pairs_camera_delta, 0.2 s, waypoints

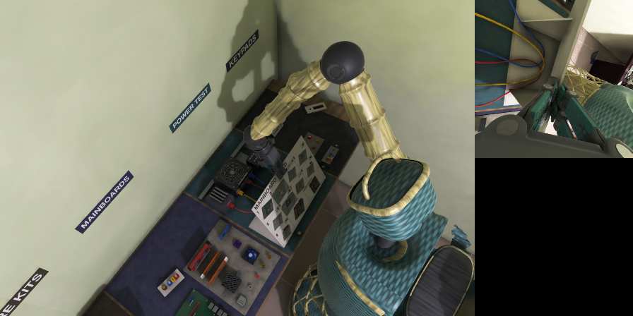R 185 64 1432, 52 67 54, 65 10 -75, 3. Base. Camera 1513, -11 -52 -85

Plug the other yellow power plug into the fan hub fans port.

position x=-16 y=-10 z=+5 rotation rx=+0.0 ry=+0.1 rz=+0.2 grip=-3
